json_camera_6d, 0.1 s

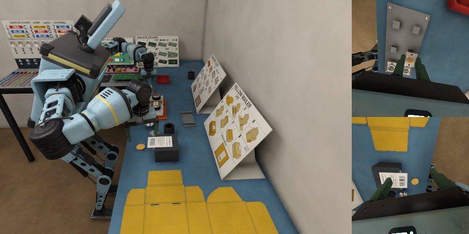R -136 79 847, -2 84 54, -94 16 -29, 102. L -196 -240 1547, 1 83 55, 100 -5 5, 27. Base. Camera 700, 1 -84 -55
{"right": {"position": [-0.136, 0.079, 0.847], "rotation": [0.329, 0.516, -0.791, -0.944, 0.165, -0.286], "gripper": 0.102}, "left": {"position": [-0.196, -0.240, 1.547], "rotation": [-0.069, -0.551, 0.831, 0.998, -0.045, 0.053], "gripper": 0.027}, "base": [0.000, 0.000, 0.000]}

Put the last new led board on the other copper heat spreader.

{"right": {"position": [-0.136, 0.079, 0.847], "rotation": [0.329, 0.517, -0.790, -0.944, 0.164, -0.286], "gripper": 0.102}, "left": {"position": [-0.184, -0.252, 1.498], "rotation": [-0.068, -0.550, 0.832, 0.998, -0.037, 0.057], "gripper": 0.000}, "base": [0.000, 0.000, 0.000]}
